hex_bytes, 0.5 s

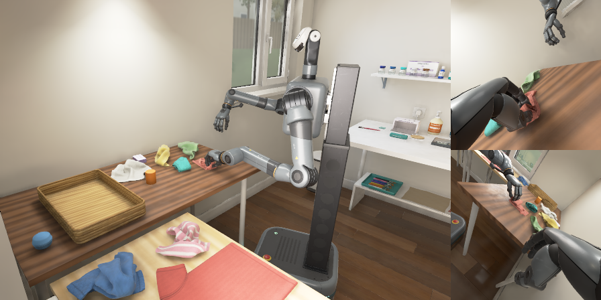R -3 537 1790, 0 100 -1, -56 -1 -83, 40, tips 17 18 124, 26 76 124, 6 75 125, -15 75 121. L -55 616 1381, -31 86 40, 53 51 -68, 2, tips 18 -41 121, 25 -60 125, 6 -60 124, -13 -55 121. Base. Camera 1378, 1 36 93, 100 -2 0

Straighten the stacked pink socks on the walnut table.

80080080080080080094A80080080080080080080080080080080080080372577C60E7DC7D9FFF800800800800800800800800800800800800800800800
